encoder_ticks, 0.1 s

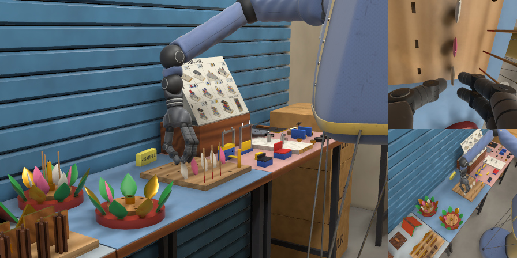R joints 97 60 -121 113 -59 11 -12, 596 -332 73, -16 27 -95, -87 42 27, 18, tips 0 -21 176, 15 19 178, -15 20 178. Torso joints 815. Base. Camera 274 1370 503, 16 -97 -19, -99 -16 -1
3153,2727,667,3337,1377,2170,1916,18,0,-21,176,15,19,178,-15,20,178,815,0,0,2048

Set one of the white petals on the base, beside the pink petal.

3139,2721,652,3334,1401,2155,1915,10,0,-17,176,15,14,178,-15,16,178,815,0,0,2048
